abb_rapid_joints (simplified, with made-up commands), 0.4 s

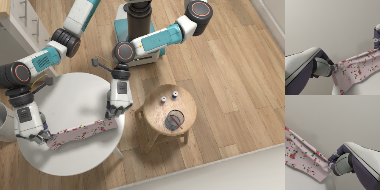R joints 74 39 6 71 43 -80 -20, 754 -494 756, 28 2 -96, 96 7 28, 0, tips 16 44 120, 24 56 121, 7 55 122, -8 29 64, -17 31 56. L joints 111 -10 -88 67 31 -62 100, 728 -281 757, 34 -43 -84, -94 -7 -34, 0, tips 23 -50 121, 16 -58 121, 7 -34 72, -8 -28 64, -17 -31 56. Torso joints 80. Camera 937 -233 1387, -38 12 -92, 23 97 3
T_ROB_R: MoveAbsJ [74.4,38.6,6.2,70.7,42.7,-79.7,-20.3], v10, fine, tool0;
T_ROB_R: g_MoveTo 0.0;
T_ROB_R: Set_thumb [16.1,43.7,120.3];
T_ROB_R: Set_index [23.7,55.7,121.4];
T_ROB_R: Set_middle [6.6,54.7,121.7];
T_ROB_R: Set_ring [-7.6,28.6,64.3];
T_ROB_R: Set_little [-16.7,30.6,56.3];
T_ROB_L: MoveAbsJ [110.5,-9.6,-87.7,67.2,30.8,-62.1,100.5], v10, fine, tool0;
T_ROB_L: g_MoveTo 0.0;
T_ROB_L: Set_thumb [22.9,-50.4,120.5];
T_ROB_L: Set_index [16.4,-57.5,121.3];
T_ROB_L: Set_middle [7.1,-33.8,72.0];
T_ROB_L: Set_ring [-7.9,-28.5,63.9];
T_ROB_L: Set_little [-17.2,-31.2,56.2];
Set_torso [80.4];

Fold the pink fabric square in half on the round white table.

T_ROB_R: MoveAbsJ [74.7,38.4,6.0,70.4,42.6,-79.5,-20.4], v10, fine, tool0;
T_ROB_R: g_MoveTo 0.4;
T_ROB_R: Set_thumb [16.0,51.8,117.0];
T_ROB_R: Set_index [22.6,51.2,119.5];
T_ROB_R: Set_middle [6.1,51.5,120.3];
T_ROB_R: Set_ring [-8.0,28.1,63.0];
T_ROB_R: Set_little [-16.2,30.4,57.6];
T_ROB_L: MoveAbsJ [110.5,-9.6,-87.7,67.1,30.8,-62.1,100.5], v10, fine, tool0;
T_ROB_L: Set_thumb [19.6,-77.2,103.1];
T_ROB_L: Set_index [22.3,-27.5,106.6];
T_ROB_L: Set_middle [6.6,-33.2,70.5];
T_ROB_L: Set_ring [-8.0,-28.5,62.7];
T_ROB_L: Set_little [-16.7,-30.4,57.7];
